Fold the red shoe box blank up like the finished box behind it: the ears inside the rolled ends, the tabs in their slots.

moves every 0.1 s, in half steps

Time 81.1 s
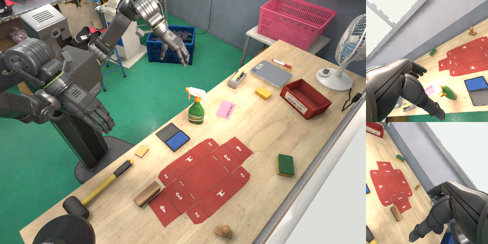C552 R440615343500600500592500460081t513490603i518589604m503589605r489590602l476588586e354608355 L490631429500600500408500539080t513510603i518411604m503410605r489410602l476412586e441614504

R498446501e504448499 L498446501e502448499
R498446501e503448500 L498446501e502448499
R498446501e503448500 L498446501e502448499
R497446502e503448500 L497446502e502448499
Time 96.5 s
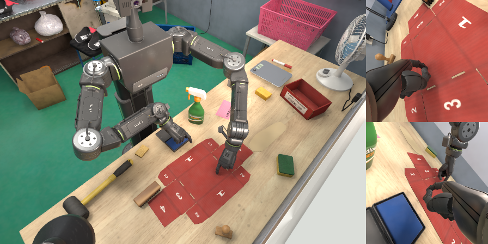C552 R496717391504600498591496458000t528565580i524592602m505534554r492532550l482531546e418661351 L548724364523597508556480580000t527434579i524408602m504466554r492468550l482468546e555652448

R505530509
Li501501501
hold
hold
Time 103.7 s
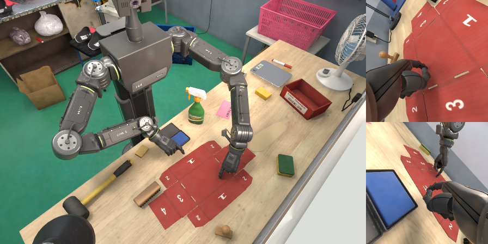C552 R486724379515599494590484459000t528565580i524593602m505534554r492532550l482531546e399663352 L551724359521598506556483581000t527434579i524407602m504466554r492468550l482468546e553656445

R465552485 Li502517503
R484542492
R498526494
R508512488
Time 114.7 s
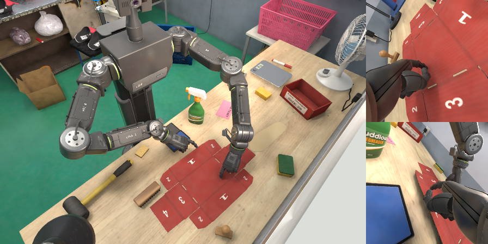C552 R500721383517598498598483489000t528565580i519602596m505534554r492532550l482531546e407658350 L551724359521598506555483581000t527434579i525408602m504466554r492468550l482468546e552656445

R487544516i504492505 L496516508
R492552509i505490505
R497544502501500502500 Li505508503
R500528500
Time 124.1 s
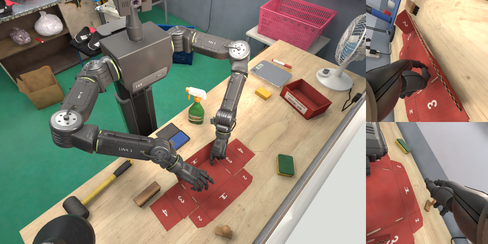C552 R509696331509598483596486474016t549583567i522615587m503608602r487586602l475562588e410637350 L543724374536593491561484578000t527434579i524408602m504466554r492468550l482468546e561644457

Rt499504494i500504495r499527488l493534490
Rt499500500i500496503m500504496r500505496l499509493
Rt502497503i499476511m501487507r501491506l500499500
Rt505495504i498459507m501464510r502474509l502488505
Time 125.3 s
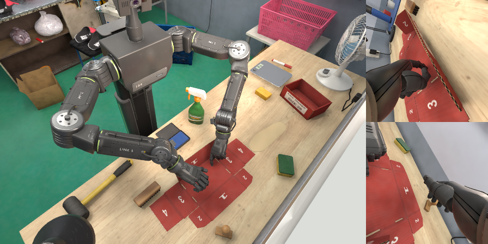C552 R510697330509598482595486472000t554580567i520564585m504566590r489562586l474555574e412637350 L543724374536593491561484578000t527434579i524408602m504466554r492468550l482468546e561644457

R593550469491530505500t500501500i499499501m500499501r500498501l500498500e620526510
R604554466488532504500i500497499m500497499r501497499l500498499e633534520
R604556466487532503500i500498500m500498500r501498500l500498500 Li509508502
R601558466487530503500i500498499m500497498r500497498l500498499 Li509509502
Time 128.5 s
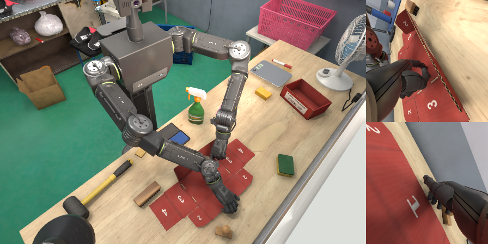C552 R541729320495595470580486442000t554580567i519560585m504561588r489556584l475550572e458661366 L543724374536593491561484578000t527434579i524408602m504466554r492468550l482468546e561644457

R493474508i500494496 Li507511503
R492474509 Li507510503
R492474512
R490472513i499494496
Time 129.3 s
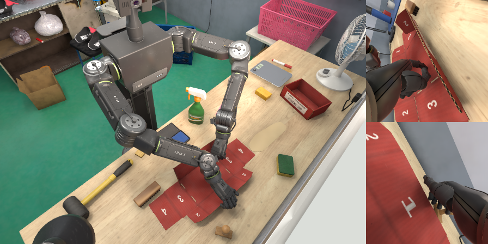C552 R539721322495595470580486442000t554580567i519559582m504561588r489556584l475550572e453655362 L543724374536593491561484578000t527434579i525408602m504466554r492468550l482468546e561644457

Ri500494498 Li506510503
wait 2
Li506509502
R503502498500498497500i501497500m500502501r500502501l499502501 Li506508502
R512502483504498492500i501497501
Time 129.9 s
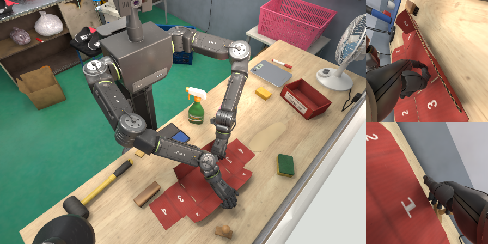C552 R539721322495595470580486442000t554580567i519558583m504561588r489557584l475550572e453655362 L543724374536593491561484578000t527434579i525408602m504466554r492468550l482468546e561644457

R517502479508494484500i501501503m500505503r500504503l499504503e504512505
R514506486510490474500i500505503
R510512497512484467500i500510504m500506503r500506503l500504503
R504518505515482465500 Li506509502
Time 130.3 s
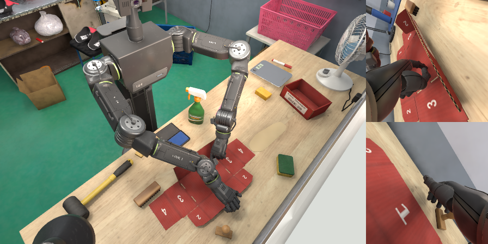C552 R543722320509596475581478445000t554580567i519561586m504567591r489561587l474555575e452657362 L543724374536593491561484578000t527434579i524407602m504466554r492468550l482468546e561644457

R501532507514484469500i500506502m500504502r499504502l500503501
R498552507511488476500
R490558516
R478542530504496492500r500501500
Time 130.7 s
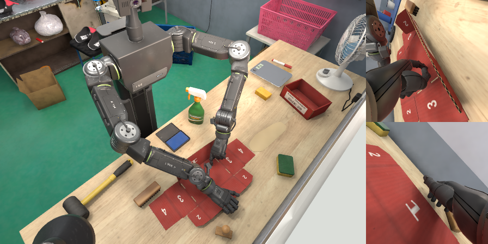C552 R543728322524595482581470450000t554580567i519567588m504570593r489565589l474557576e447665360 L543724374536593491561484578000t527434579i524408602m504466554r492468550l482468546e561644457

R468500540
R465458543 Li506509502
R461434551i501492499e435462467
R455430566i501490499e432460469
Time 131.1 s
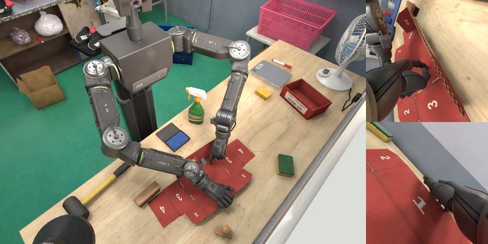C552 R538725327527595483580468450000t554580567i518578589m504571594r488567589l474557576e437664356 L543724374535593490562484577000t527434579i527410602m504466554r492468550l482468546e561644457

R447450578i501487498r501498499e432474475
R440472586i501485498e434488481 Li503506501
R438502585i502484497e440508489 Li503506501
R438530583i502485496l499502503e448522495 Li503506502
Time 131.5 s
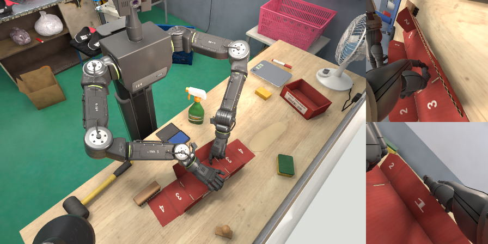C552 R528716341527594482580467450000t554580567i518572588m504571594r489566588l474555574e425661352 L542724374536593491561484577000t527434579i526409601m504466554r492468550l482468546e561644457

R449544564i502486497l499504504e462526500 Li503506502
R469530538l500501501 Li502506502
R486500511502496503500i500497500r499500501 Li502506502
R496462485504492505500i500499500l500499499 Li501506503
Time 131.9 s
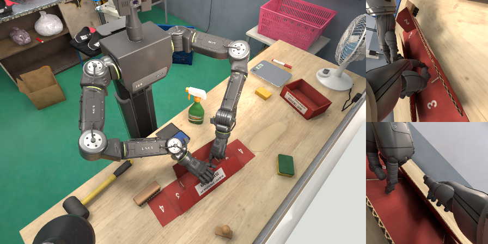C552 R522721349527595483581469451000t554580567i520562586m504571594r489565588l474558577e420664352 L543724374536593491562484577000t527434579i526409602m504466554r492468550l482468546e561644457

R495436468503486510500i500499500
R490424455504476515500i500501501 Li501506503
R483426450504468518500i500504502 Li501506502
R477432449502464516500i499506502 Li501505502
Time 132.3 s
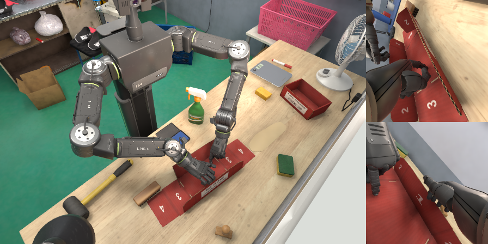C552 R520710343521597488589476460000t554580567i520562587m504571594r488565589l473557576e418652350 L542724374536593491562484577000t527434579i525409603m504466554r492468550l482468546e561644457

R474438451502462516500e491400502 Li501507502
R473442450502464516500e489414506
R479452458502470512500e497442505 Li500507502
R489470473502482506500i500501500e495472504 Li500506501
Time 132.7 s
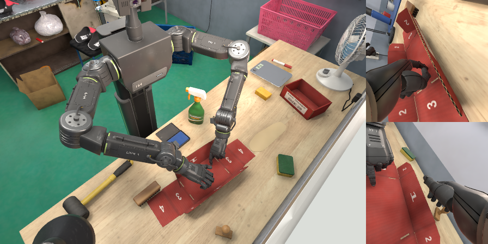C552 R515701336515599492596484478000t554580567i519567588m504571594r488565589l473557576e416638350 L542724374535593491562484577000t527434579i525409603m504466554r492468550l482468546e561644457

Li501505501
Li501504501
hold
hold
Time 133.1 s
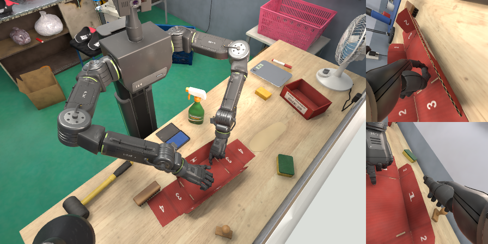C552 R514699334514599494598485483000t554580567i519567588m504571594r488565589l473557576e416636351 L542724374536593491562484577000t527434579i524409602m504466554r492468550l482468546e561644457

Li501504501
hold
hold
R502504499 Li501504502
hold
Li500504502
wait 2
Rt500501500i500502501
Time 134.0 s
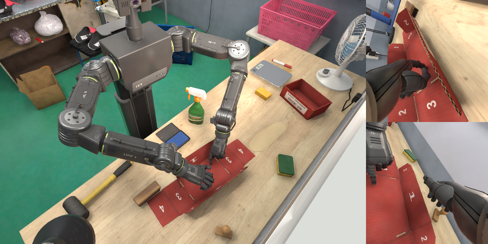C552 R514699334514599494598486483000t554580567i519567588m504571594r488565589l473557576e416637351 L542724374536593491562484577000t527434579i524408602m504466554r492468550l482468546e561644457

Rt498502499i501515506m500508504r500503502l500501501 Li501504502
Rt497504498i502533505m500527508r500518507l499508505
Rt494505497i502541498m500545501r498539504l497524506 Li501503501
Rt496505496i502532491m500543491r497544496l494537499
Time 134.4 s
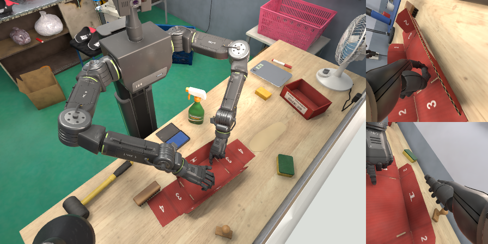C552 R514699334514599494598486483003t552583565i521600595m504598602r488585597l472567582e416637351 L542724374536593491562484577000t527434579i524408603m504466554r492468550l482468546e561644457

Rt495504497i501518490m500530485r498533489l494535491 Li501502501
Ri501508493r499517489 Li501503501
Rt498501500i501503498m500504496l499507494
Rt498497505i501495505m500480513r500495504l501500500
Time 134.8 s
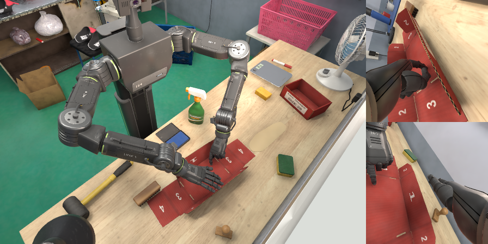C552 R514699334514599494598486483023t547587562i522618584m504627587r486619585l466602574e416637351 L542724374536593491562484577000t527434579i524408602m504466554r492468550l482468546e561644457

Rt496490512i502488510m500432515r502455517l502480512
Rt490484514i501479515m501411482r505419497l509445509
Rt483483511i501484511m501432452r506424462l513433481
Rt485488506r502458451l511453461
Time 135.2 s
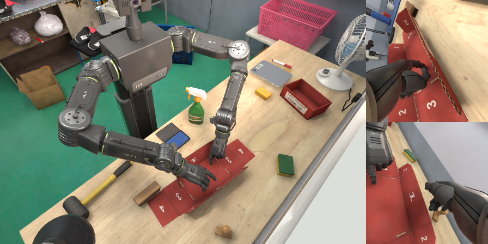C552 R514699334514599494598486483000t536573577i524600599m504537577r491540584l475547582e416637351 L542724374536593491562484577000t527434579i524408602m504466554r492468550l482468546e561644457

Rt491494502i500493503l507483467
Rt498497501m500501494l503499486
Rt500498501m500501497r500501495l501501495
R488506479501498502500l500501496 Li501502501
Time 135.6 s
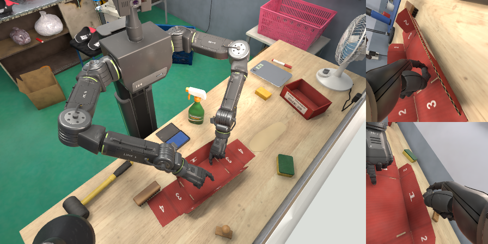C552 R514699334514599494598486483000t528567579i524593602m505534554r491531552l482531548e416637351 L542724374536593491562484577000t527434579i524408602m504466554r492468550l482468546e561644457

R466512445503496500500t500499500r500500498l500501498
R447520414503494500500r500500499l500500499
R438526396504494499500 Li501503501
R435532393504494499500
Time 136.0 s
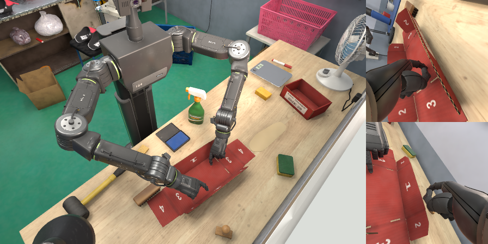C552 R507701323513599496598486486000t528566579i524593602m505534553r491531549l481532546e411643350 L542724375536593491562484577000t527434579i524408602m504466554r492468550l482468546e561644458

R439538398
R448550409502496499500
R460564424e515550503
R473576447500498500500
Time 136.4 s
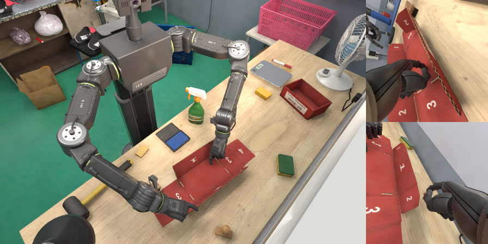C552 R498709307514599498598486488000t528566579i524593602m505534553r491531549l481531546e411654350 L542724374536593491562484577000t527434579i524408602m504466554r492468550l482468546e561644457

R486584470
R498588494
R508586517
R498564532498498501500 Li501502501
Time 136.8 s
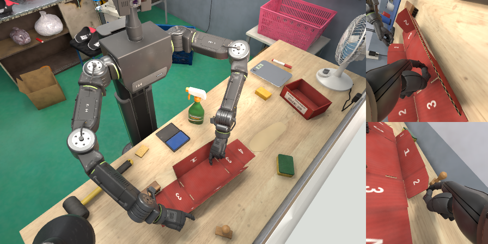C552 R497723304514599498598486489000t528566579i524593602m505534553r491531549l481531546e414662351 L542724374536593491562484577000t527434579i524408602m504466554r492468550l482468546e561644457

R471528541500492500500
R453496550500488500500e429480498
R454478562500484500500 Li501502501
R476472570500482500500
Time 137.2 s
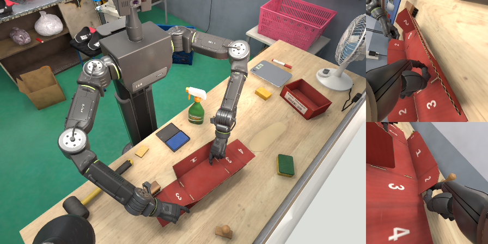C552 R491725312514599498599486494000t528566579i524593602m505534553r491531549l481531546e404661351 L542724374536593491562484577000t527434579i524408602m504466554r492468550l482468546e561644457

R504472576503480500500
R533478571503480500500
R559486558501480502500
R577494539500482500500i501500500
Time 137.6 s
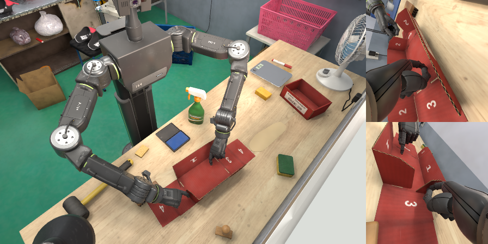C552 R494721325514599500599486505000t528566579i523592602m505534553r491531549l481531546e402658351 L542724374536593491562484577000t527434579i524408602m504466554r492468550l482468546e561644457

R585504517500482500500e582512497
R572510504502486499500
R547508498i501501500
R513492500
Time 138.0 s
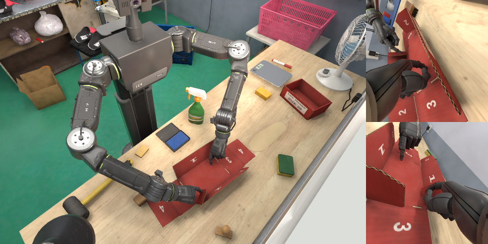C552 R506722327514599502598486514000t528566579i525592602m505534553r491531549l481531546e414660351 L542724374536593491562484577000t527434579i524408602m504466554r492468550l482468546e561644457

R484466505500502500500
R463442509500506500500
R450430511500508500500
R435430505500514500500i499500500
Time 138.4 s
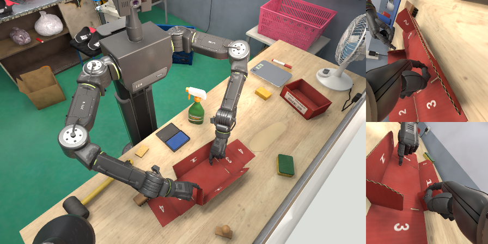C552 R502714328514599501598486511000t528566579i525592602m505534553r491531549l481531546e407655350 L542724374536593491562484577000t527434579i524408602m504466554r492468550l482468546e561644457

R416434497502520499500e403450510
R399450483502526499500e394460518 L509522495
R387472467502526499500e396478526 L513522490
R384500454502522499500e406498529 L516522485i501502501
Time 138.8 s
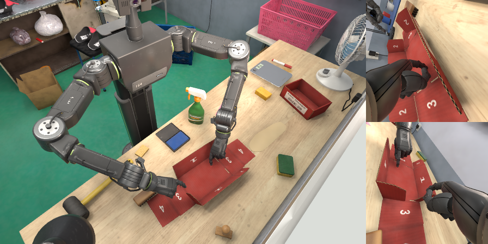C552 R486704326515599499599485498000t528566579i524592602m505534553r491531549l481531546e390648353 L543724374536593491562484577000t527434579i526408602m504466554r492468550l482468546e561644457

R386522443502518499500e423512528 L519524479
R395538438503514500500e439516526 L521524478i499502501
R402548435501512502500 L523524477
R416558442501510502500 L522524480i495502501
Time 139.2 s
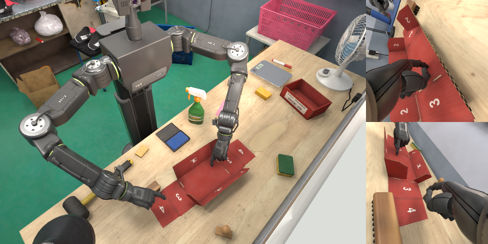C552 R469708318516599498598484490000t528566579i524592602m505534553r491531549l481531546e379650357 L544724372535593491563484576000t527434579i529406601m504466554r492468550l482468546e560646456

R430568451500508500500 L517524486
R449578464 L509522495i496507503
R467584478 L505520503i497508503
R483570488 L504520505i497509503
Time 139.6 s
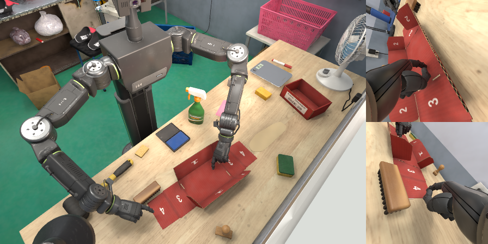C552 R457720310516599498598483486000t528566579i524592602m505534553r491531549l481531546e377656358 L545724370536593491562484576000t527434579i525403600m504466554r492468550l482468546e560647455

R495544494 L505520503i498510503
Li498509503
Li499509503
Li500509504
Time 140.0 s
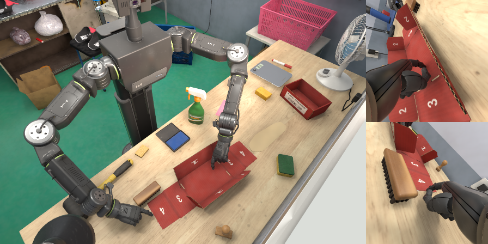C552 R456727309516599497598484486000t528566579i524592602m505534553r491531549l481531546e378658358 L545724370536593491562483577000t527434579i523403599m504466554r492468550l482468546e560646455

Li500510504
Li500511505
Li501512505
Li501513505
R503498500 Li501515505
Li501517505
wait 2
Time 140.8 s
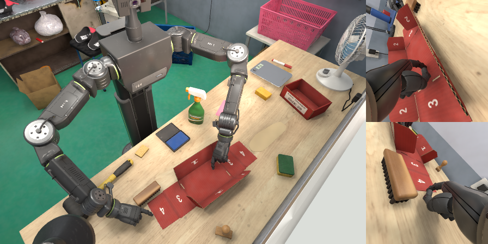C552 R456727309516599497598484486000t528566579i524592602m505534553r491531549l481531546e378658358 L545724370536593491562484577000t527434579i524404601m504466554r492468550l482468546e560646455

R504500502 Li500518505
hold
R504502499 Li500519505
R505510491501498502500
R509518483501496502500 Li501520505
R509522485 Li501521505
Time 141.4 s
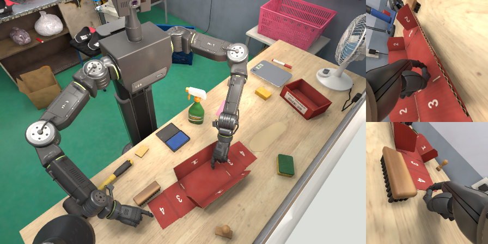C552 R456728308516599498598484487000t528566579i524592602m505534553r491531549l481531546e380659357 L545724370536593491562484577000t527434579i524405601m504466554r492468550l482468546e560646455

R508522494
R511514504498500501500 Li500521506
R519506511 Li500522506
R517504512
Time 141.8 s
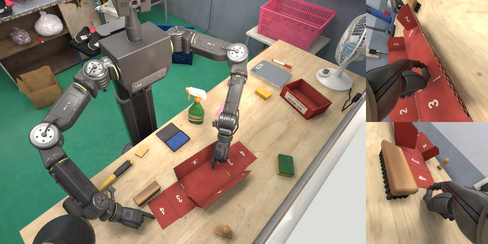C552 R457730307516599498598484487000t528566579i524593602m505534553r491531549l481531546e381660357 L545724370536593491562484577000t527434579i524405601m504466554r492468550l482468546e560646455

R515504509
R511504507 Li501521505
R509502505
R508498504i504503499
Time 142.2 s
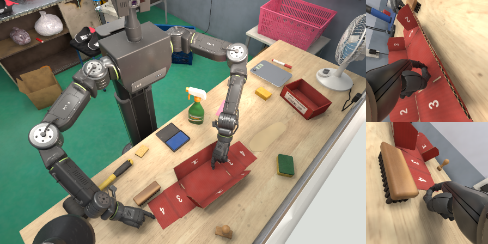C552 R459730308516599498598483487000t528566579i521589603m505534553r491531549l481531546e381660357 L544724370536593491562484577000t527434579i524406602m504466554r492468550l482468546e560646455

R508496504i504504498e505490496
R507494505i505504498
R507490505i505505498 Li501521504
R507486505i506507497
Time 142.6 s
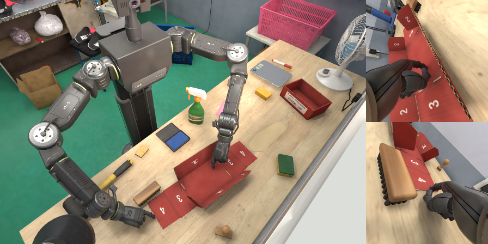C552 R459729308516599498598484486000t528566579i522588603m505534553r491531549l481531546e382659357 L545724370536593491562484577000t527434579i524407602m504466554r492468550l482468546e560646455

R507482505i506508497
R505480503i505506498 Li501520503
R502478503i500501500 Li501519503
R504478502i497497501 Li501519503
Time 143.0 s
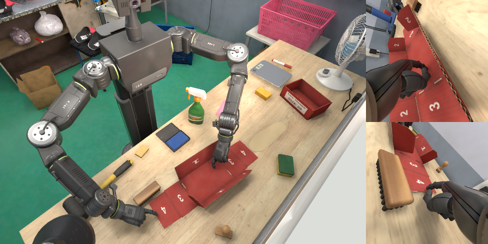C552 R460726308515599498598485487000t528566579i528596600m505534553r491531549l481531546e381657357 L545724370536593491562484577000t527434579i524410602m504466554r492468550l482468546e560646455

R505476503i497497501
R507476505i498498501 Li501517503
R509474505
R511472507 Li502517503
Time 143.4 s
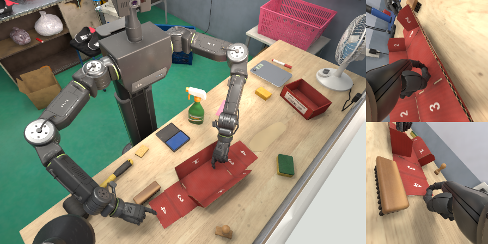C552 R460722309515599498598484487000t528566579i524593602m505534553r491531549l481531546e380656357 L545724370536593491561484577000t527434579i523410602m504466554r492468550l482468546e560646455

R511474507 Li502516503
R509480505
Li502516504
hold
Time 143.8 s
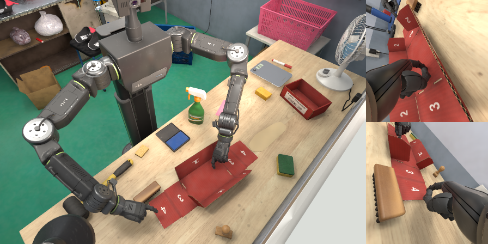C552 R461718310515599498598485487000t528566579i524592602m505534553r491531549l481531546e379654357 L545724370536593491561484577000t527434579i523410602m504466554r492468550l482468546e560646455

hold
Li502516504
Li503515503
R498510497 L507524505
R490526487 L505524503
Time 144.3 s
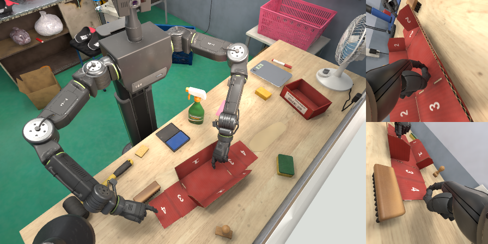C552 R461719309515599498598484487000t528566579i524592602m505534553r491531549l481531546e380654357 L545724370536593491561484577000t527434579i524410603m504466554r492468550l482468546e560646455

R485542484 L501526502i503514503
R485554484 L500526500
R490548490
R496532495 L504528502i504510502
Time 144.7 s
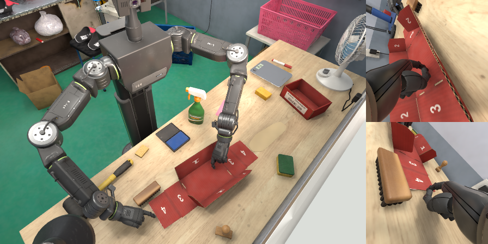C552 R458727307515599498598484487000t528566579i524592602m505534553r491531549l481531546e381658357 L544724369536593490561484577000t527434579i523414604m504466554r492468550l482468546e560646454

L505528503
Li504507502
Li505505502
hold
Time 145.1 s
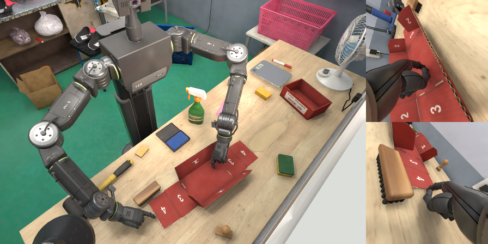C552 R458728307515599498598484487000t528566579i524592602m505534553r491531549l481531546e382659357 L544724369536593490561484577000t527434579i523414604m504466554r492468550l482468546e559646454

R502502499
R502512499501498502500 Li506502500
R504522502
R513520507500498500500e509504498 Li506501500
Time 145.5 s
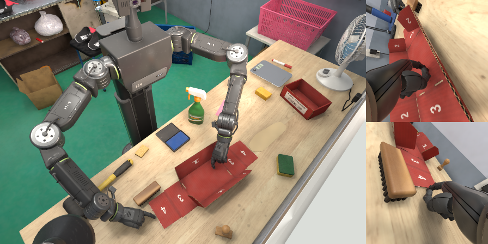C552 R458730307515599498598485488000t528566579i524593602m505534553r491531549l481531546e382660356 L544724369536593490561484577000t527434579i523414604m504466554r492468550l482468546e559646454

R519512511e509498495 Li506503501
R516506510 Li506502501
Li506501500
R509504505
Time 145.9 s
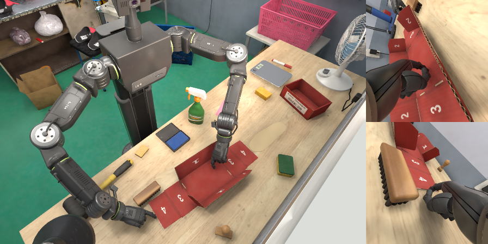C552 R460730308516599498598483488000t528566579i521590603m505534553r491531549l481531546e383660356 L544724369536593490561484577000t527434579i523415604m504466554r492468550l482468546e559646454

R508502504i503503499 Li507499500
R508498504 Li507497499
R507496502i504505498 Li508495498
R507494502 Li508494497
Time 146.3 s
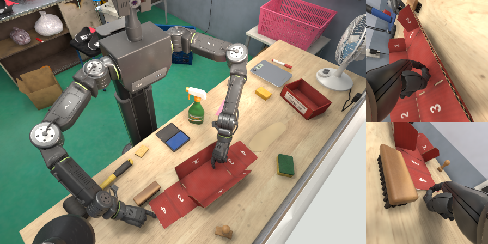C552 R460729308516599498598484487000t528566579i520588603m505534553r491531549l481531546e383659356 L544724369536593491561484577000t527434579i523413604m504466554r492468550l482468546e559646454

R507492502i505506498 Li508494497
Li508495498
Ri506507497
Ri507508497 Li508495498
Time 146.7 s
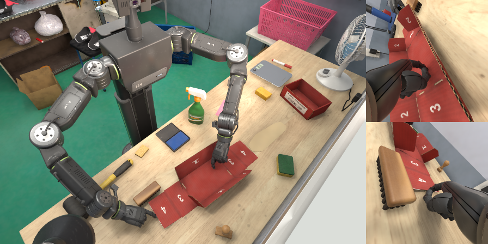C552 R460728308516599498598484487000t528566579i521588603m505534553r491531549l481531546e383659356 L544724369536593491561484577000t527434579i524412603m504466554r492468550l482468546e560646454

Li508494498
Ri508509496 Li508493498
Ri508509496 Li508493497
R507498505i509510496 Li509491496
R508492504i509510495
